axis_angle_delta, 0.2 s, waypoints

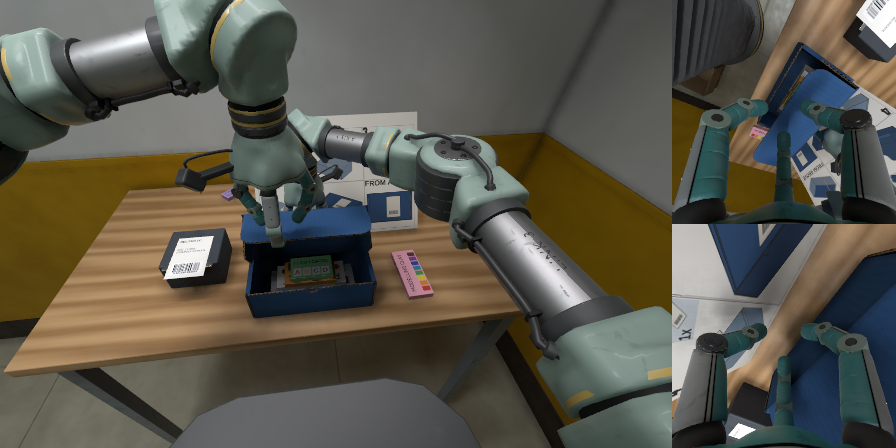R 633 -2 853, 10 0 -99, -99 0 -10, 45, tips 0 -31 147, 26 16 147, -26 16 147. L 434 35 1038, 4 0 -100, 50 87 2, 43, tips 0 30 147, 26 -15 147, -26 -15 147. Base. Camera 110 -10 1321, 74 -9 -67, -12 -99 0

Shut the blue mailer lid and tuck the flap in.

right position: 0.0 0.0 0.0; gripper: 4.5; thumb: 0.0 0.0 0.0; index: 0.0 0.0 0.0; middle: 0.0 0.0 0.0
left position: 4.5 1.3 0.5; rotation: 0.02 -1.00 0.00 3.5; gripper: 5.2; thumb: 0.0 0.5 0.0; index: 0.4 -0.3 0.0; middle: -0.5 -0.2 0.0
base: 0.0 0.0 0.0
